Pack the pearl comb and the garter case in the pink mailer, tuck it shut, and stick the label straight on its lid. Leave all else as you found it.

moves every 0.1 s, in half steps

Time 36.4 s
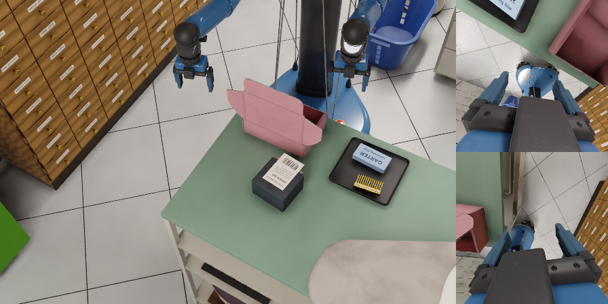C555 R448846556500600500402500522094e485800626 L570840544500600500402500522094e599806614

hold
B502504495
B507514481
B514526464
B520536450
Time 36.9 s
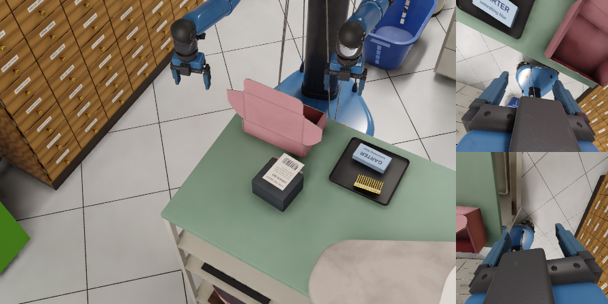C555 R446846560500600500404500530094e488800626 L566840539500600499404501529094e601806608

L507504492 B525544441
B527547436
B526545437
B522539445
B517530457
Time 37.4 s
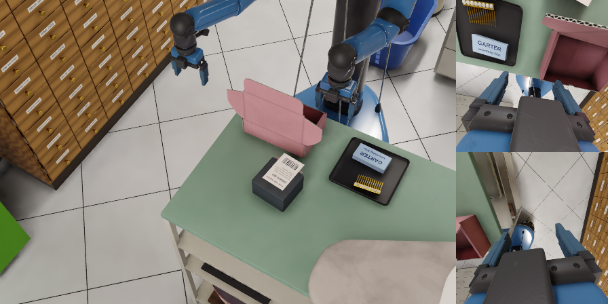C555 R444846567500600500413500550094e499800624 L557840520500600500413500550094e605806581

B510518473
hold
R498498507
hold
hold
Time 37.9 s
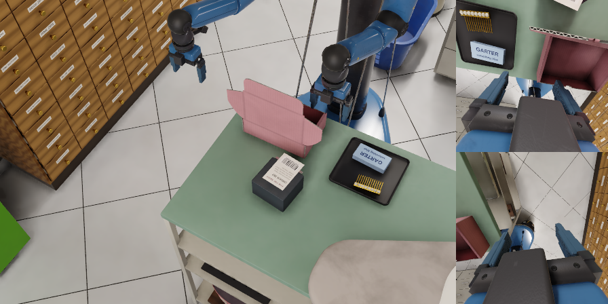C555 R443846571500600500415500553094e500800624 L554840520500600500415500553094e604806576

hold
hold
hold
hold
hold
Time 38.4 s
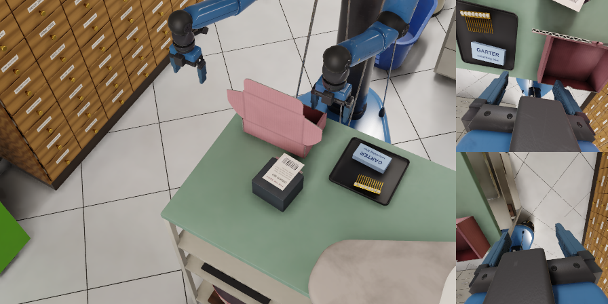C555 R443846570500600500415500553094e501800624 L554840519500600500415500552094e605806576

L536504462500482500460
L571512423500464500460
L576518416500458500460
L564520424500454500460
L551524431500438500460
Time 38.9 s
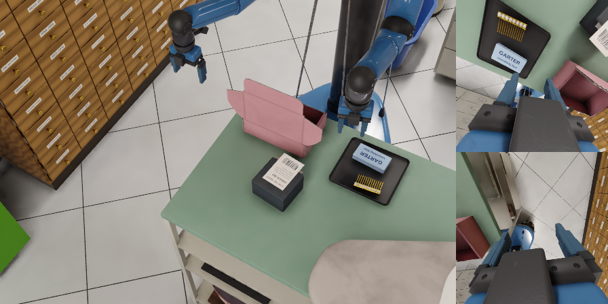C555 R443846570500600500415500553094e501800624 L568844503500600501403500525055e607805569

L535530434499422499500
L522538437499414499500
L513542440497410500500
L509544444497408500500
L506544447500410500500
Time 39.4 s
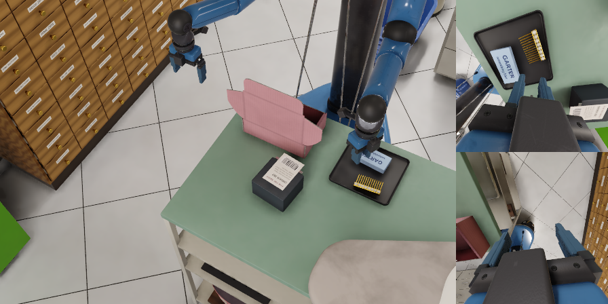C555 R443846570500600500415500553094e501800624 L575856484500600500420500440030e606800559

L503542449500410500500
L503538455497416500500
L502524472497448500500
L500508492499482501500
L500500500499496501500
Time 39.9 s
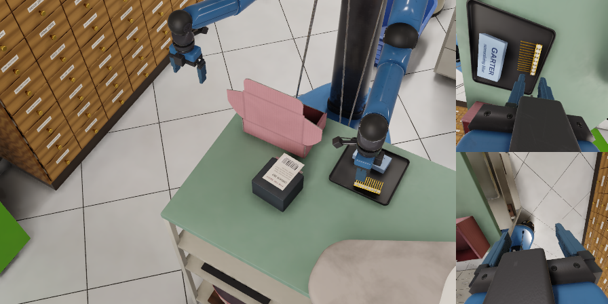C555 R443846570500600500415500553094e501800624 L575862476500600500458500409030e605795550

hold
hold
hold
L510516493500502500495
L522534488
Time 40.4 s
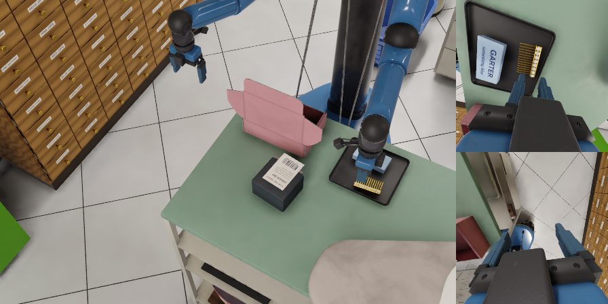C555 R443846570500600500415500553094e501800624 L577865475500600500458500409030e605795550

L525538489500502500500
L520536490500504500500
L513534491
L509534495
L504534499
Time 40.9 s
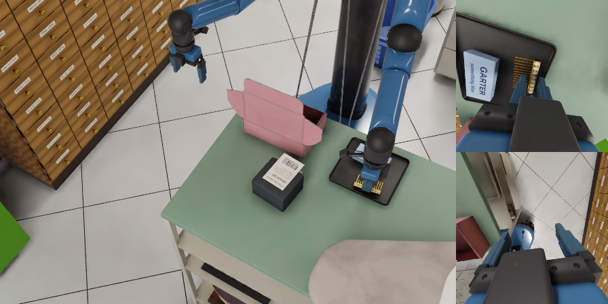C555 R443846570500600500415500553094e501800624 L581875473500600500456500410025e606793546

L500530500
L499518501
hold
hold
hold
L500500500500500500495
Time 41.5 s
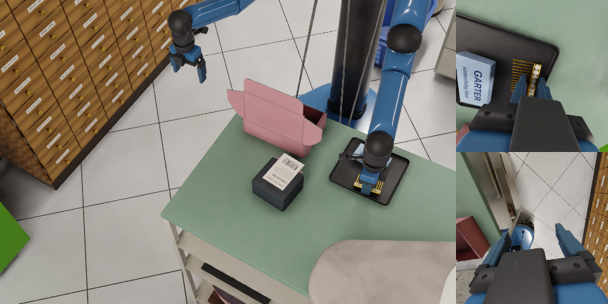C555 R443846570500600500415500553094e501800624 L581879473500600500456500410025e605791544

hold
hold
hold
hold
L501498501500500500495
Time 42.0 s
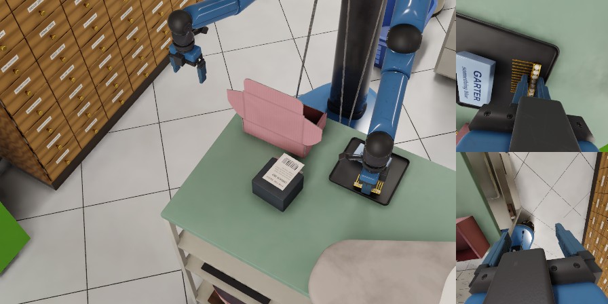C555 R443846570500600500415500553094e501800624 L581879473500600500456500410020e605791544

hold
L500500500500500500495
L500500500
hold
L500496500
L500472503500500500496
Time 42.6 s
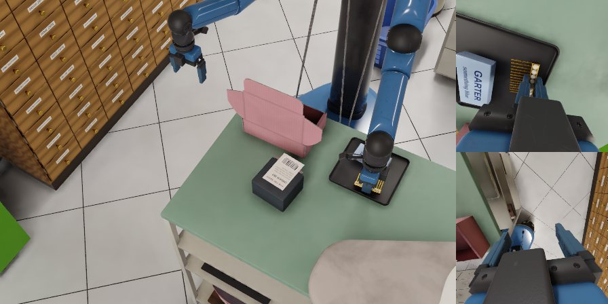C555 R443846570500600500415500553094e501800624 L581878473500600500456500410013e605791544

L497448508500504500500
L487446533500528500500
L475454560500554500500
L466460582500574500500
L458464594501586499500
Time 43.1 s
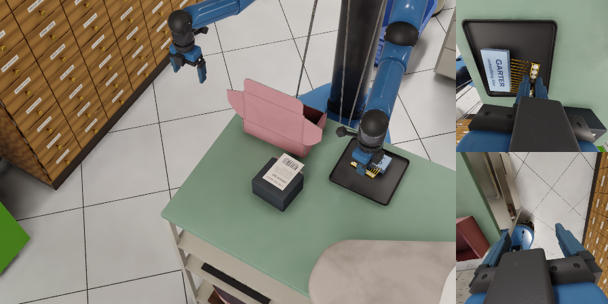C555 R443846570500600500415500553094e500800624 L576865484499600499427499431013e607800558

L456466601501592499500
L453468601501592499500
L444472593501584499500
L430478584503576500500
L415488573503562500500
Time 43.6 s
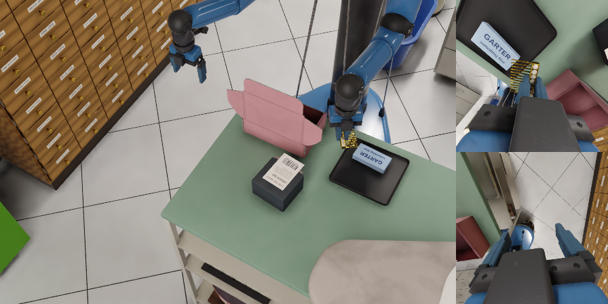C555 R443846570500600500415500553094e500800624 L561857510500600499400500505013e607806575

L402498564500548500500
L391502558500540500500
L386502556501540501500
L386502556501540501500
L396500552501536501500
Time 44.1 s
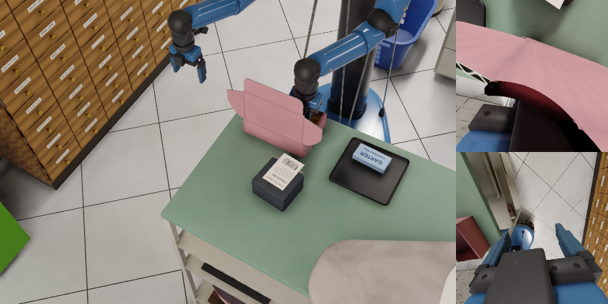C555 R443846570500600500415500553094e501800624 L535857525500600500409501541013e595803575

L436500533501522501500
L475500511
hold
L503498500500500500500
hold
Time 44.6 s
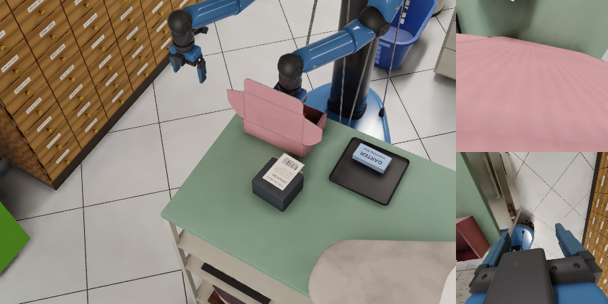C555 R443846570500600500415500553094e501800624 L524857530500600500415500553013e590801575

hold
L499528499500502500500
L499556496
L500570497
L501568499
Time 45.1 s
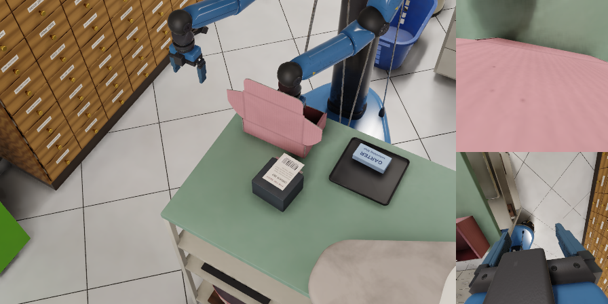C555 R443846570500600500415500553094e501800624 L524868530500600500415500553013e589801574

L500554500
L500538500
L500526500
L500520500
hold
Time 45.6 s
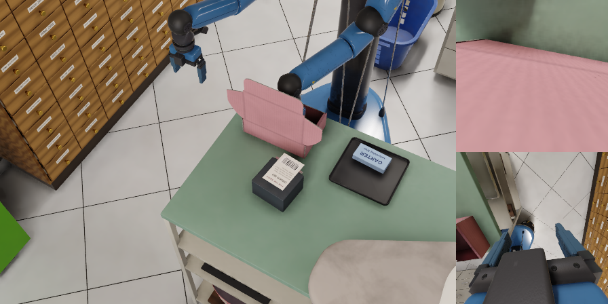C555 R443846570500600500415500553094e501800624 L524878530500600500416500553013e588800573

L501502501
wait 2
L501500501500500500516
hold
L500500500
hold
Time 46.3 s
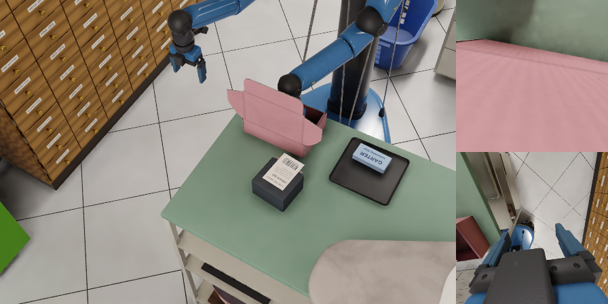C555 R443846570500600500415500553094e501800624 L524879530500600500416500553022e588800573

hold
hold
L500492500
L500456500
L503418500
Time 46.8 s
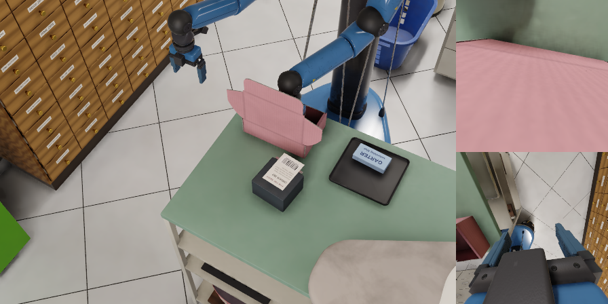C555 R443846570500600500415500553094e501800624 L524872530500600500416500553029e589800573

L507404496
L522412488500496500500
L554442473501480499500
L586472458501462499500
L606492448500456500500
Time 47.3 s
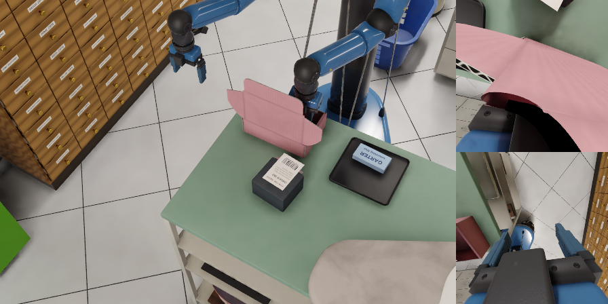C555 R443846570500600500415500553094e500800624 L538856523500600500407500536029e597803575

L614498444500454500500
L608500449500454497500
L596502454500452497500
L587506460499438499500
L584510465499422499500
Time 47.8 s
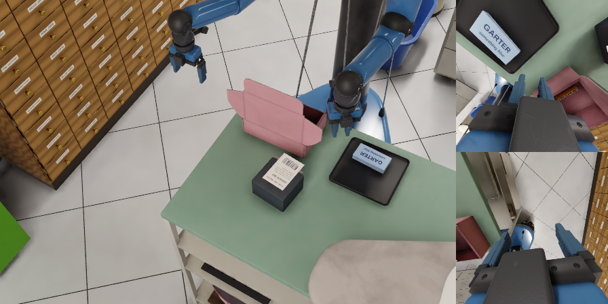C555 R443846570500600500415500553094e501800624 L565857510500600500401500485029e608806576

L577514469500416500500
L570518473500414500500
L566518478499414499500
L559516479499420499500
L536508486500450500500
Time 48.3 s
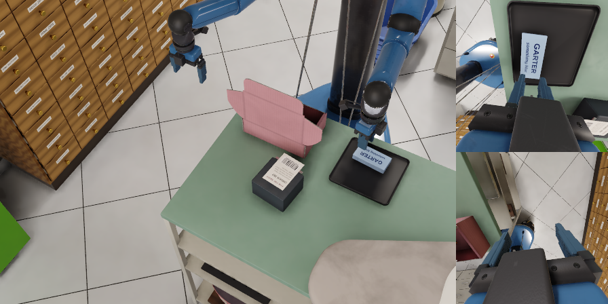C555 R443846570500600500415500553094e501800624 L581861504500600500436500423029e614807577

L513502496
L501500501499498499500
hold
hold
hold
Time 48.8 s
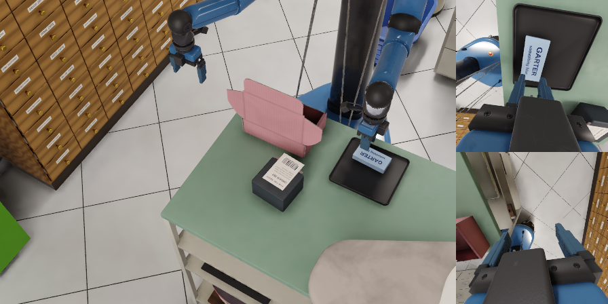C555 R443846570500600500415500553094e501800624 L583862503500600500442500419029e614808577

L504508496500500500540
L510516493500500500540
L512520492500500500540
L512520492500500500540
L512520492500502500537
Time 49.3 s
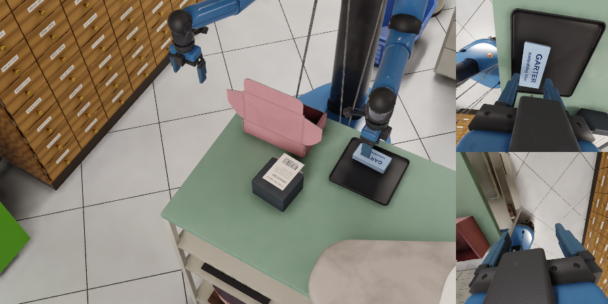C555 R443846570500600500415500553094e501800624 L586866501500600500442500419059e615807576

L512520492
L510522493
L509524495
L506526497
L504526499
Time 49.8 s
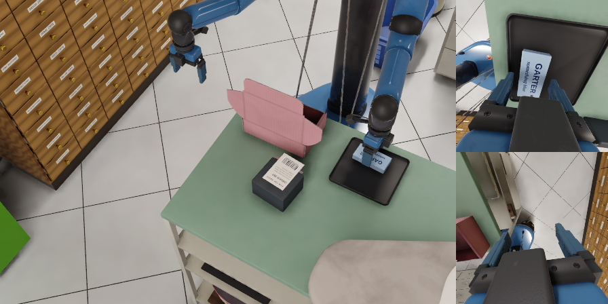C555 R443846570500600500415500553094e501800624 L588873500500600500441500419075e615807575

L501528499
L500528500
L500518500
hold
hold
hold
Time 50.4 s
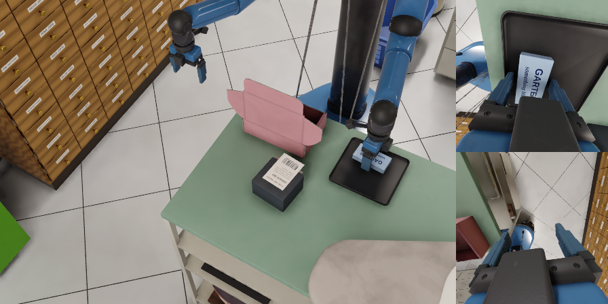C555 R443846570500600500415500553094e501800624 L588878500500600500441500419075e615807574

L501498501500500500495
hold
hold
L500500500500500500495
hold
L500500500500500500495
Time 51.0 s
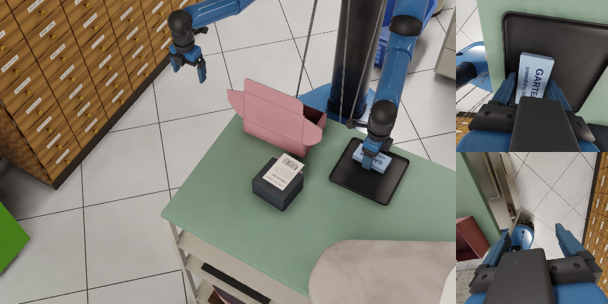C555 R443846570500600500415500553094e501800624 L588878500500600500441500419065e615807574

hold
L500500500500500500495
hold
L500498500500500500495
hold
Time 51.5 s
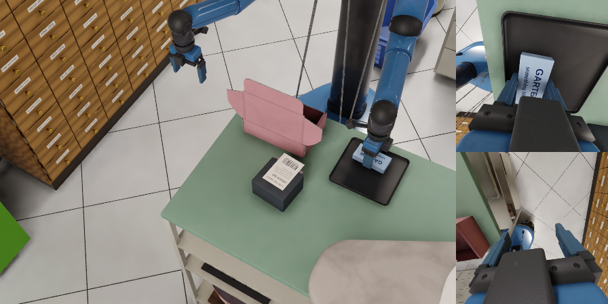C555 R443846570500600500415500553094e501800624 L588878500500600500441500419054e615807574

hold
L499486501
L499462501500500500495
L488446505500514500500
L472448514500538500500
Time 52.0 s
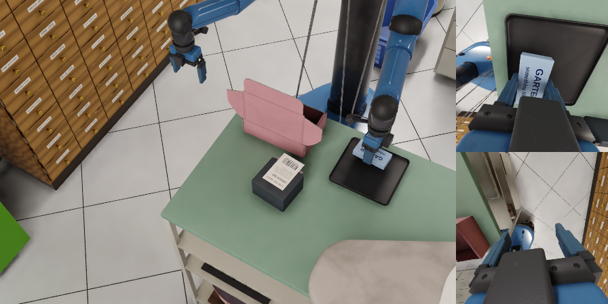C555 R443846570500600500415500553094e500800624 L587871500500600500438500422053e615807575

L455456522500560500500
L442460525500576500500
L432462529501586499500
L425464533503588500500
L420470537501580501500
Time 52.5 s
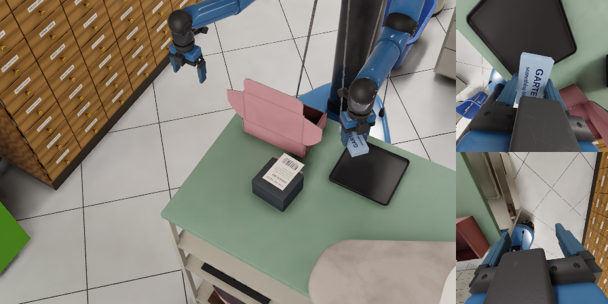C555 R443846570500600500415500553094e501800624 L571860508500600500402500482053e611807576

L418478541500566500500
L414486545500550500500
L407494549501536501500
L399498552501528501500
L396500555501524501500
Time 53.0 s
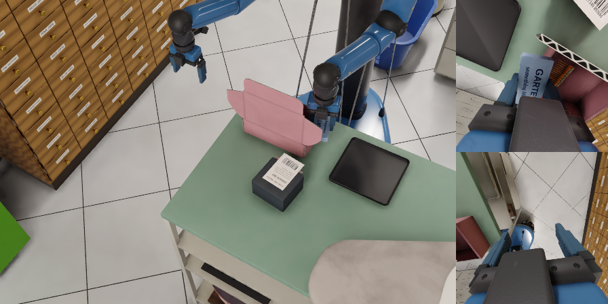C555 R443846570500600500415500553094e501800624 L546857520501600500404501528053e602805576

L392500556501524501500
L392502556500526500500
L392502556500526500500
L395500556501524501500
L420500542500518503500
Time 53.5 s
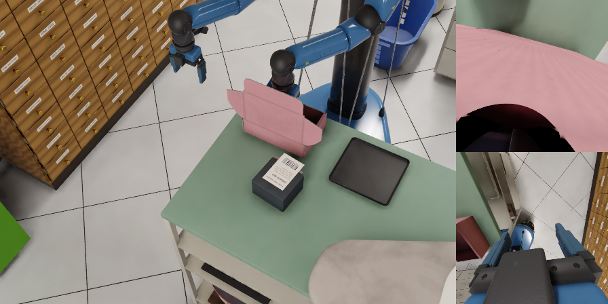C555 R443846570500600500415500553094e501800624 L516857536501600500413501550053e585799575

L462500521500510503500
hold
L501498499
hold
hold
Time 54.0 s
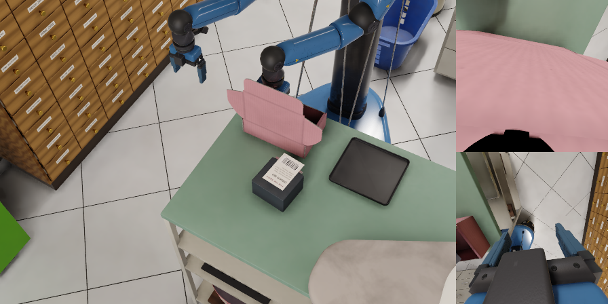C555 R443846570500600500415500553094e501800624 L511857539500600500416500554053e582798575

hold
L497526497
L497554494
L499566496
L499566499
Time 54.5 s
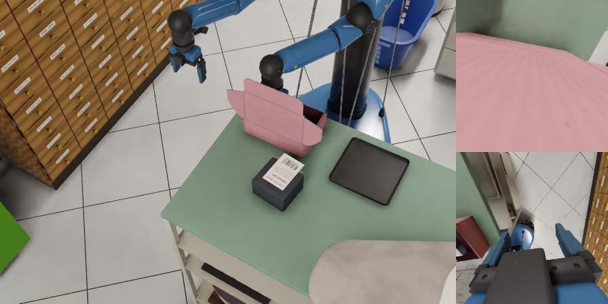C555 R443846570500600500415500553094e500800624 L511867538500600500416500554053e581797574

L500554500
L500536500
L501524501
L501518501
L501510501
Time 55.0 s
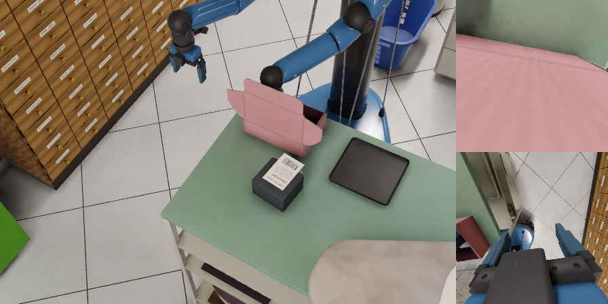C555 R443846570500600500415500553094e501800624 L511877538500600500416500554053e578795573

hold
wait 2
R500500500500500500460 L500500500500500500514
R500500500500500500460
R500498500500500500460
hold
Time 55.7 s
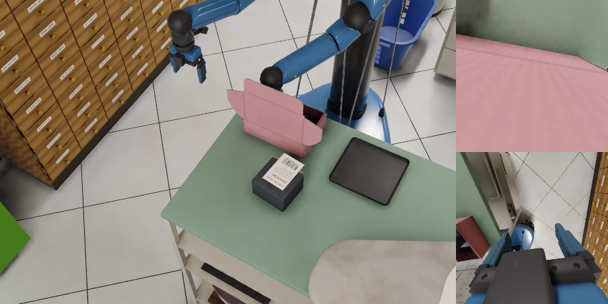C555 R443846570500600500415500553086e500800624 L511878538500600500416500554065e578795573

hold
R501500501500500500460
R501500501500500500465
hold
hold
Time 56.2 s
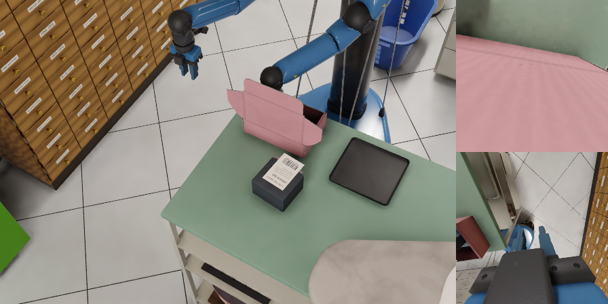C555 R443846570500600500415500553029e501800624 L511878538500600500416500554067e578795573

hold
R511498488494482500500 L500476500
R530494468485450498500 L500434500
R546490456479426495500 L506410497
R551488455476420494500 L513408494
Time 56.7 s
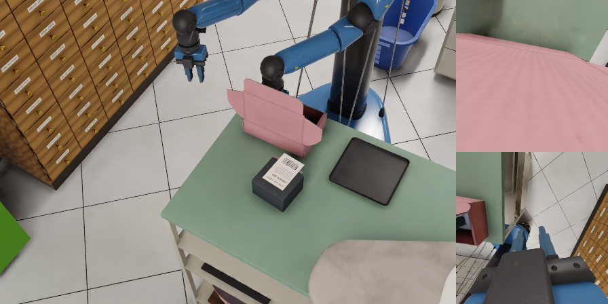C555 R450844563505599489401507514029e503801624 L511864537499600500416500554067e581797575

R549488453476420494500 L535426482500512503500
R551490452476420494500 L563454465498530507500
R552492453476420494500 L585476451498542510500
R551490455476420494500 L595482444498548513500
R552488456476420494500 L600484443496548514500
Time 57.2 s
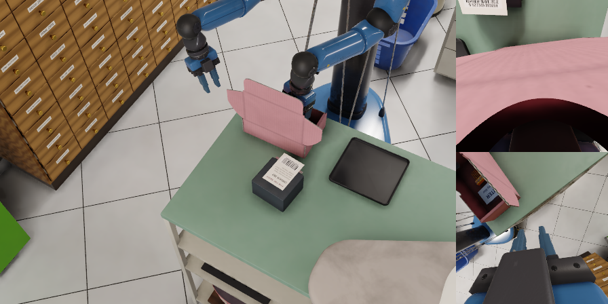C555 R464842550523595478420506440029e503800622 L531853526490599500438494578067e596804576

R553488458475420493500 L601486445496546514500
R540492470482438495500 L601486445497546511500
R516494485492470497500 L598486445497546511500
L584484447496548514500
R499500501 L561482448496550514500
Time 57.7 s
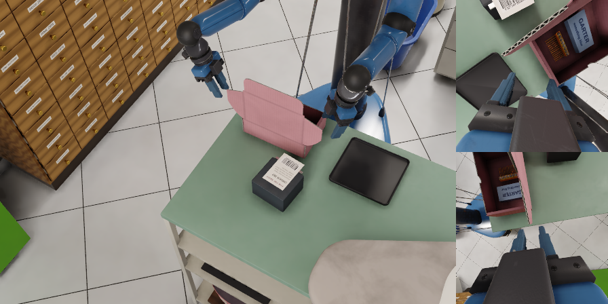C555 R471840544535591479447500415029e501798618 L556849511477597504479491597067e610807576

L530478446495560515500
L495472443493572519500
L471470443493578522500
L458468444494580524500
L463474458496562517500
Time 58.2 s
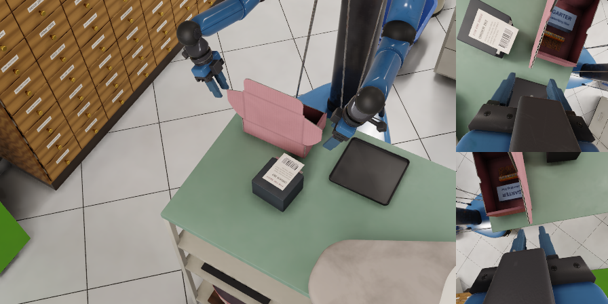C555 R471841544535591479447500415029e501798618 L552841496466592520547498588067e605800558

L481486482497530508500
L496496498
L501498501
hold
L500500500500500500500
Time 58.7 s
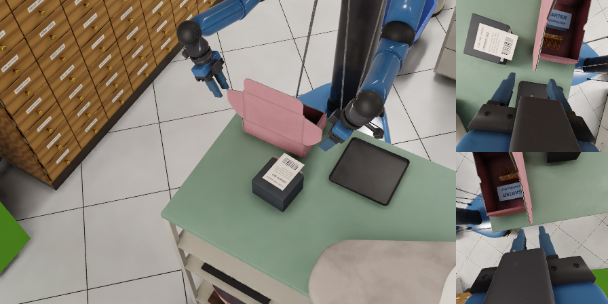C555 R471840545535591479447500415029e501798618 L550840495466591521553500585067e603797554

hold
hold
R509500495500500500497 L491500508500500500460
R522500488 L481500517500500500460
R532502482 L469502525500498500460
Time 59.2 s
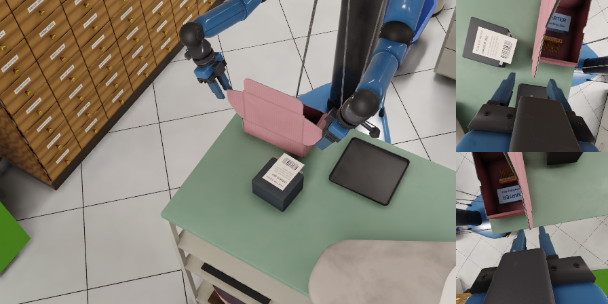C555 R474841543535591479447500415029e502798617 L547841497466591522553500585067e603797555

R541502477 L460502528
R544502474 L457502527500500500461
R541502474 L459502526
R526502484 L474500516
R510500496
